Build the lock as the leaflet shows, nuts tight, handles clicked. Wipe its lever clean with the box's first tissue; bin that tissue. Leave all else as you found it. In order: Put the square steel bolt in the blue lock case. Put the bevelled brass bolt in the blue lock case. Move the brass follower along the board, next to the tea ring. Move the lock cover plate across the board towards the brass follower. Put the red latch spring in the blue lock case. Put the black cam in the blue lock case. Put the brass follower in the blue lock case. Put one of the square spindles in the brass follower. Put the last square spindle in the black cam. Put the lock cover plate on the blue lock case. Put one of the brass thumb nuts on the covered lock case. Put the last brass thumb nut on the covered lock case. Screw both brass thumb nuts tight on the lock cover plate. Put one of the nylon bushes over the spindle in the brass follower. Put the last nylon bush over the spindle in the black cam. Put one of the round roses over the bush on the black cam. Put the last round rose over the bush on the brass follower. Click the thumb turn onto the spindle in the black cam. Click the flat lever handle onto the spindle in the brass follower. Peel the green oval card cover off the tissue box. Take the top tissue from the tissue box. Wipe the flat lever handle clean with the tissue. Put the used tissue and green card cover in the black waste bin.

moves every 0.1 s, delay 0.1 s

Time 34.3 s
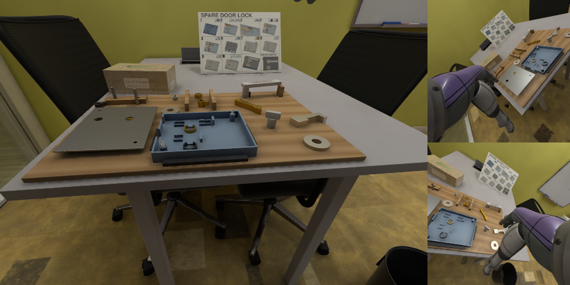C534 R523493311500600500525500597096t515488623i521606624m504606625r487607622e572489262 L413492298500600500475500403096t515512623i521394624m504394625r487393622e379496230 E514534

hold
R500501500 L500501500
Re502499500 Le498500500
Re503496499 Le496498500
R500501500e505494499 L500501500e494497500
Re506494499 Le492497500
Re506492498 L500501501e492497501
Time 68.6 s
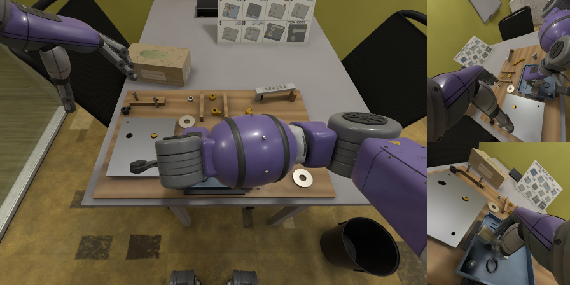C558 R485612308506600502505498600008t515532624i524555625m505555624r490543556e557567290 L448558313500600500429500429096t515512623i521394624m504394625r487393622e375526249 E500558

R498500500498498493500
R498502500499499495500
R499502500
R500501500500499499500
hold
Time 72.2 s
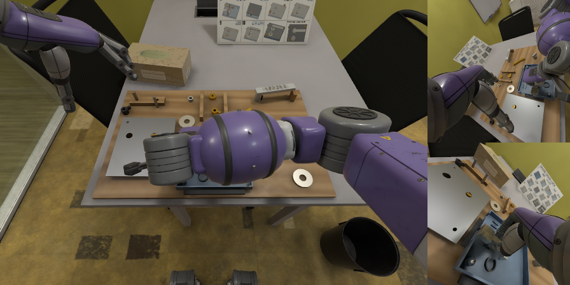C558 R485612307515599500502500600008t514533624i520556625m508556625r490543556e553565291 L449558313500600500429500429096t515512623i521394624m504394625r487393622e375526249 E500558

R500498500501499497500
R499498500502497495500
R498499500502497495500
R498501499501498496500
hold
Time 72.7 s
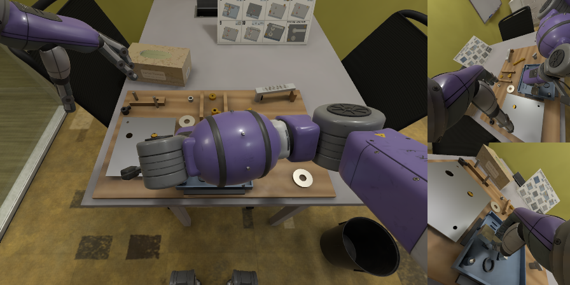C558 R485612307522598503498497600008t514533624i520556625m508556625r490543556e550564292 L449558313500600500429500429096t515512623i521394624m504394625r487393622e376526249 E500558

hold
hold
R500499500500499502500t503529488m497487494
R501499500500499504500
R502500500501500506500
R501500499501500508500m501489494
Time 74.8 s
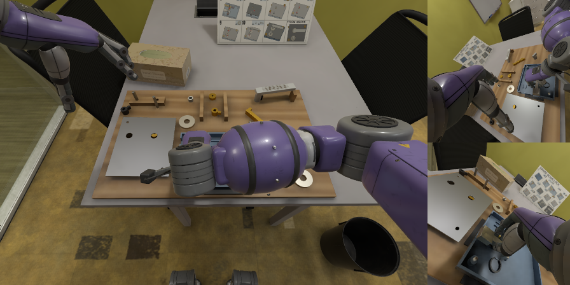C558 R485615307500600505497495600008t512533624i524555625m504556625r490543556e561567289 L449558313500600500429500429096t515512623i521394624m504394625r487393622e375526249 E500558

hold
R500500499t506529488i497487494
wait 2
R500499499
hold
Rt507530488i497486494m501487494
R500500500
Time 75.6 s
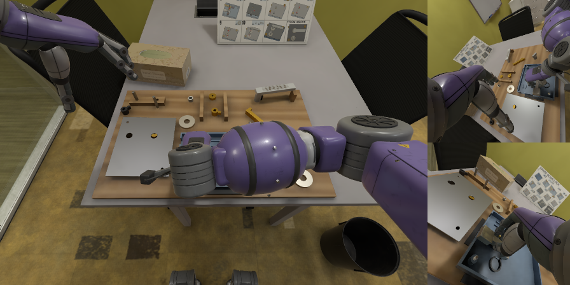C558 R485615307500600505497495600008t513533624i523555625m504556625r490543556e561568289 L449558313500600500429500429096t515512623i521394624m504394625r487393622e375526249 E500558

hold
R500501500
Rm499486492
R500501500
hold
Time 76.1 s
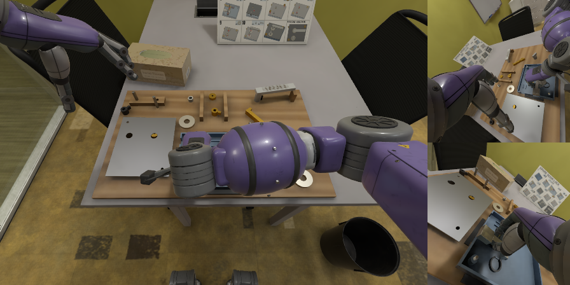C558 R485615307500600505497495600008t514533624i523556625m507556625r490543556e561568288 L449558313500600500429500429096t515512623i521394624m504394625r487393622e375526249 E500558

hold
R500499500
R500496500
R500492500
R500491500t507530487m497486492
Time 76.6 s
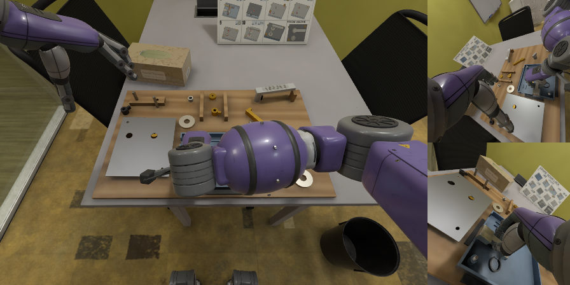C558 R485614307501600505497495600008t514533624i523555625m508556625r490543556e561567288 L449558313500600500429500429096t515512623i521394624m504394625r487393622e375526249 E500558

R500494500
R500496501
Rm498487494
hold
hold
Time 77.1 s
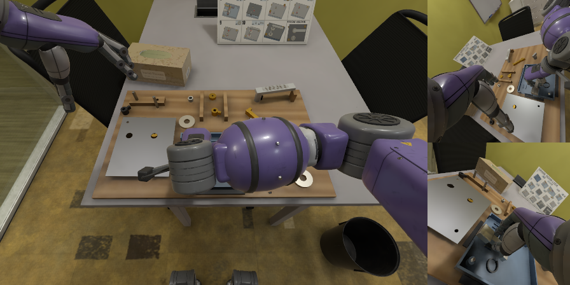C558 R485612307501600505496495600008t516533624i523556626m505555624r490543556e561567289 L449558313500600500429500429096t515512623i521394624m504394625r487393622e375526249 E500558

R500501500i497484493m500489494
R499502501
R500503501
R500503501500499500500
hold
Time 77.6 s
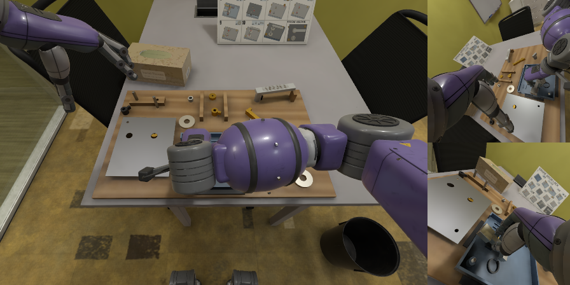C558 R485613307501600505496495600008t516533624i522557626m505555624r490543556e561567289 L449558313500600500429500429096t515512623i521394624m504394625r487393622e376526249 E500558

Rt504530487i498483493m500490495
hold
hold
hold
R500500499499499500500
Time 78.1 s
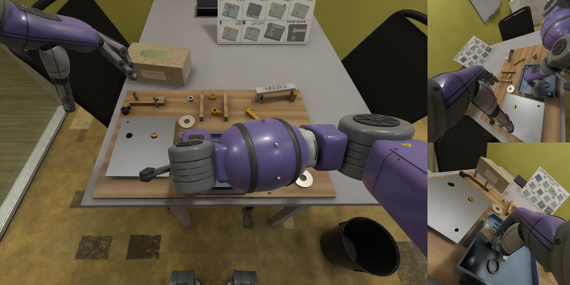C558 R485613307501600505496495600008t515533624i521557626m504555624r490543556e561567289 L449558313500600500429500429096t515512623i521394624m504394625r487393622e375526249 E500558

R500500499499497500500e503495502
R500499500499495500500
R501499500499494500500t503529487i499482492m501490495
R501501500499495500500
R500501500499497500500
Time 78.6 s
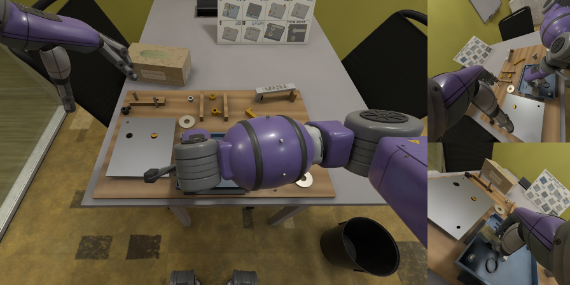C558 R485614307500600503488497599008t515533624i523556626m506555625r490543556e563565289 L449558313500600500429500429096t515512623i521394624m504394625r487393622e375526249 E500558

Ri497485494m499488494
hold
hold
R500499500500500499500t504525490i497487495m500489495
R499498500501501498500t504523491i497488495m500490495
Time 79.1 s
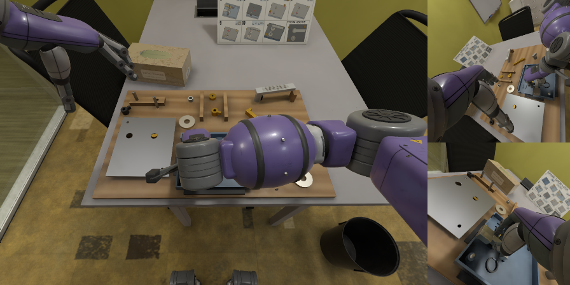C558 R485614307501600502486498599008t514533624i524556626m505556625r490543556e564565289 L448558313500600500429500429096t515512623i521394624m504394625r487393622e375526249 E500558

R499498499501503496500t503521492i497489495m500491495
R498497499501503495500t503520493i497490496m499491496
R498498500501502496500t503519494i498490496m499492496
R499500500501502497500t503518494
R500500500t503518494m500493497
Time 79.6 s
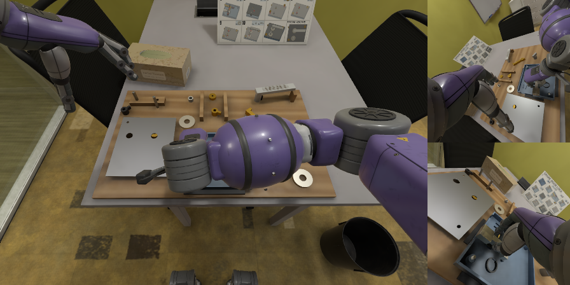C558 R485613307508600504490497599009t514533624i524556626m506557625r490543556e559565290 L449558313500600500429500429096t515512623i521394624m504394625r487393622e376526249 E500558

Ri498491497
Rt503517494
hold
hold
R500500500500502500500
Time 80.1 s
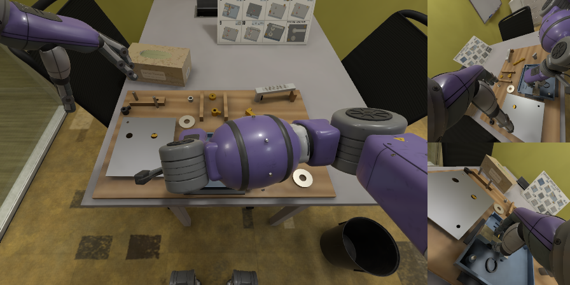C558 R485613307509600504491496600009t515533624i524556626m506557625r490543556e558565291 L449558313500600500429500429096t515512623i521394624m504394625r487393622e375526249 E500558

R500500500501505499500
R500500500502506499500t504517495
R500500500501505500500
R500501499500503500500
hold
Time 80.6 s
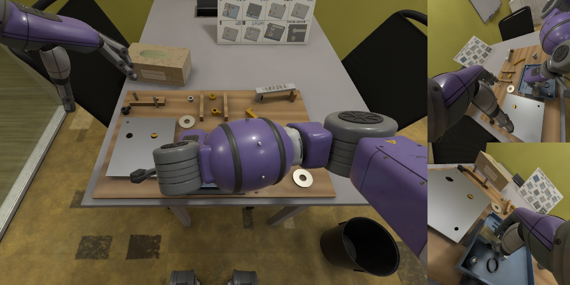C558 R485614307510599505499495600009t515532624i524556626m506557625r490543556e556567290 L449558313500600500429500429096t515512623i521394624m504394625r487393622e375526249 E500558

hold
hold
R500501500
R500503501
R501504500
R501505500
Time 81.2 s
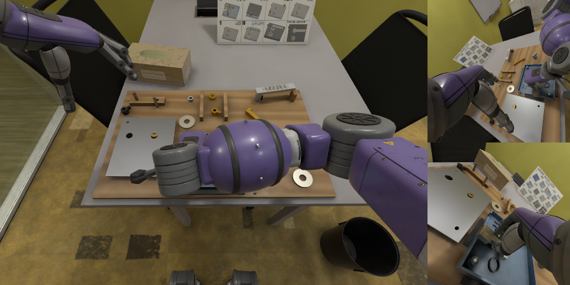C558 R485615307510599505500495600009t515532624i524556626m506557625r490543556e555567290 L449558313500600500429500429096t515512623i521394624m504394625r487393622e375526249 E500558

R501505500
R500504500e500499501
R500502500
hold
hold
R500502500
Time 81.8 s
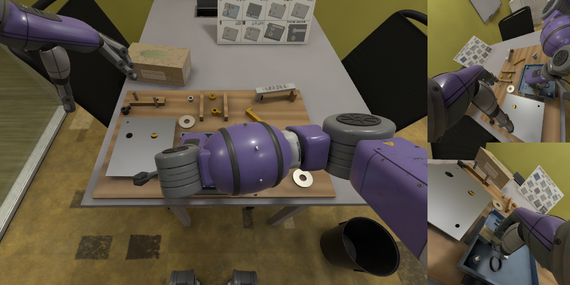C558 R485617307510599505500495600009t515532624i524556626m506556625r490543556e556568290 L448558313500600500429500429096t515512623i521394624m504394625r487393622e375526249 E500558

R500504500t503513496i498493497m499495498
Rt501504499i499498499m500498499
Rt500499500i500501500m500501500
Rt500499500i500502500
Rt500499500i500502500m500502500
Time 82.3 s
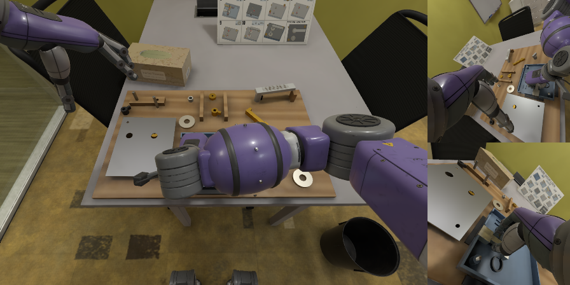C558 R485617307510599506500495600012t515531625i524557626m506557625r490543556e556568289 L449558313500600500429500429096t515512623i521394624m504394625r487393622e375526249 E500558

Rt500498500i500503500m500503500
Rt500495500i500508500m500507500r500499501
Rt500494500i500511500m500507500r500499505
Rt500496500i500510500r500497507
Rt500501500i500502500r500498507
Rt500503500i500498500r500499505
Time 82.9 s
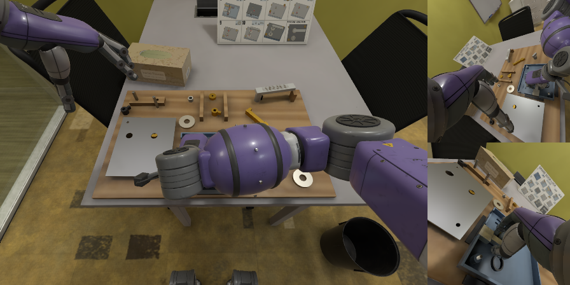C558 R485618307510599505500495600027t515525625i524568625m506564625r490541561e556568289 L449558313500600500429500429096t515512623i521394624m504394625r487393622e375526249 E500558

hold
Rm500502501
hold
hold
Rm500503501 L498506500
R500498500 L497514500500501500500
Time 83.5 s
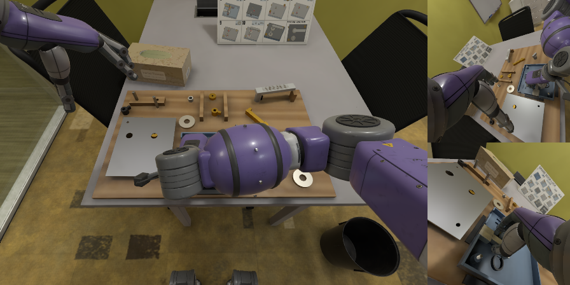C558 R485618307510599505500495600023t515528625i524566625m506565625r490540566e556568289 L448558313500600500429500429096t515512623i521394624m504394625r487393622e375526249 E500558

R500493500 L494526500500502500500
R501487502m500502500 L491537500500503500500
R507480506500503500500m500499499 L489545500500503500500
R514476511500508501500t500498500i500502500m500501499 L488549500500503500500
R526484521500514502500t500497500i500503500m500502500e517491502 L488547500501503500500
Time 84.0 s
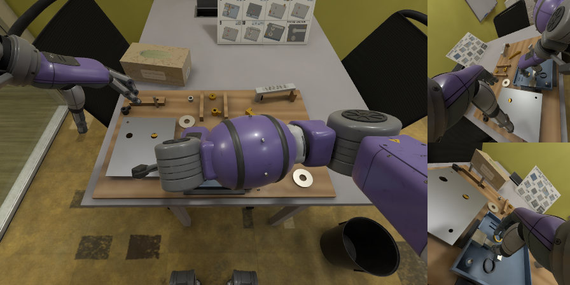C558 R487611309510599505503495600024t515527625i524566625m506567625r490540566e557566290 L444577313500600500426500432096t515512623i521394624m504394625r487393622e374529245 E500558

R537494530500519502500e524493499 L489542500501503500500
R542499533500522502500e525496496 L493529500500502500500
R542500533500523503500e523497495 L496518500500501500500
R542500534500522503500e521496495 L498508500
R541500533500521502500e517496495
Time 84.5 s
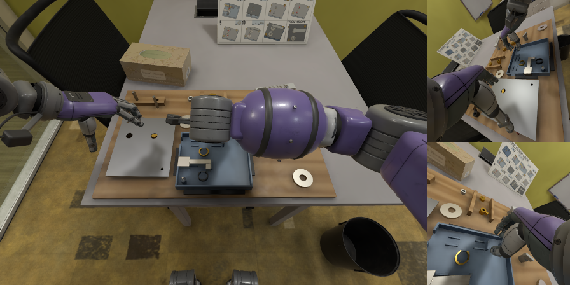C558 R508608325506600501540496591030t515525625i524569625m506569625r490540566e568563289 L440594313500600500424500435096t515512623i521394624m504394625r487393622e374532242 E500558

R542500533500522502500e515496496 L500500500
R541501532500522503500e512496497
R538501530500520503500e509496498
R532501526500516502500e505496500
R521505517501510501500
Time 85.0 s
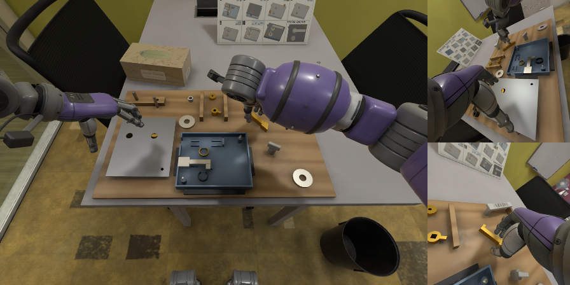C558 R530608343501600499573500568030t515525625i524569625m506569625r490540566e576561287 L440594313500600500424500435096t515512623i521394624m504394625r487393622e374532242 E500558

R509509507501505500500
R503507501
hold
hold
hold
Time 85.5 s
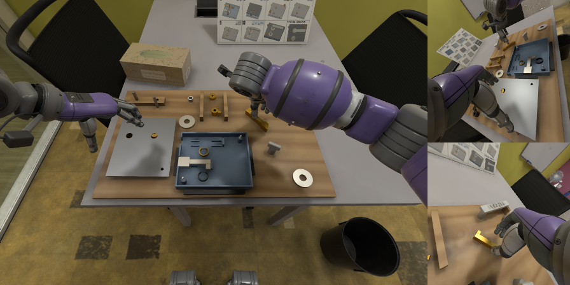C558 R534611346500600500578500563030t515525625i524569625m506569625r490540566e576561287 L440594313500600500424500435096t515512623i521394624m504394625r487393622e374532242 E500558

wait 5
R499503501
R498508502
R498513501
R498515500t500504500i500497500m500497500
R499513500t500506500i500495500m500495500
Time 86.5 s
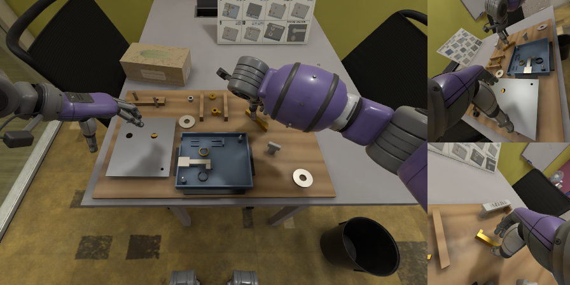C558 R533614346500600500577500563030t515525625i524569625m506569625r490540566e575562287 L440594313500600500424500435096t515512623i521394624m504394625r487393622e374532242 E500558

R500509501t500506500i500495500m500495500
R500505500t500505500i500495500m500495500
Rt500505500i500495500m500495500
Rt500505500i500495500m500494500
Rt500505500i500495500m500494500
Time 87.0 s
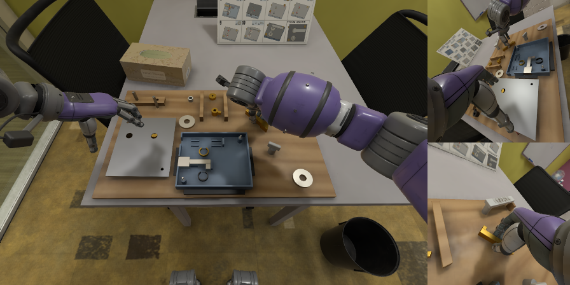C558 R533618346500600500578500563014t515532625i524562625m506562626r490540566e574564286 L440594313500600500424500435096t515512623i521394624m504394625r487393622e374532242 E500558

Rt500505500i500495500m500499500
Rt500505498i499498499m500498498
Rt501512496i499495498m499494497r500500498
Rt502519492i498492496m499490495r500500497
Rt502520492i498491496m499489495r500500497
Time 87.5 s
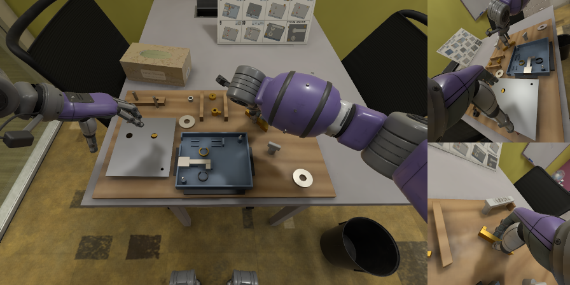C558 R533618346500600500577500563008t515535625i524559625m506559625r490540565e574564286 L440594313500600500424500435096t515512623i521394624m504394625r487393622e374532242 E500558

Rt502520492i498490496r500500497
R500499500r500500497
R500493500
R500486500500499500500r500501497
R499477500500496500500
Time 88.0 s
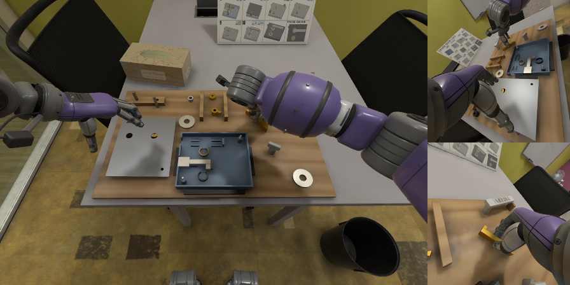C558 R533617346500600500577500563007t515537624i524558625m506558625r490540560e574564286 L440594313500600500424500435096t515512623i521394624m504394625r487393622e374532242 E500558

R496472499500492500500e509486504
R493478497500484500500m500490496r500501498e513486501
R489488495500475500500e517490496
R485496493500466501500e521492492
R482499492500459500500e524492490
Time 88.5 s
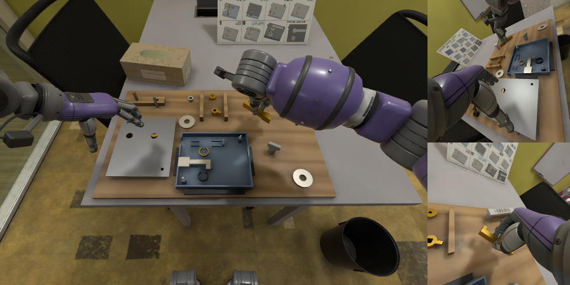C558 R530607345500600500559500581007t515537624i524558625m506558625r490542557e580558286 L440594313500600500424500435096t515512623i521394624m504394625r487393622e374532242 E500558

R480499491500455500500e524490490
R480500491499454501500e521489490
R480500491499453501500e518488492
R480499491500453501500e514487495
R480499491500454501500e508487499
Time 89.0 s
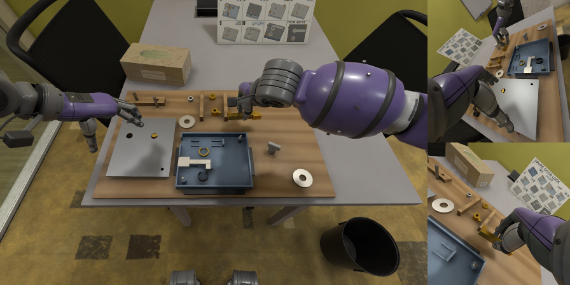C558 R519607340501600499479501598007t515537624i524558625m506558626r490542556e592553282 L440594313500600500424500435096t515512623i521394624m504394625r487393622e374532242 E500558

R480499492500454501500e502486504
R480500492500454501500
R481499492500457501500
R481499492500456501500
R479499492500454500500
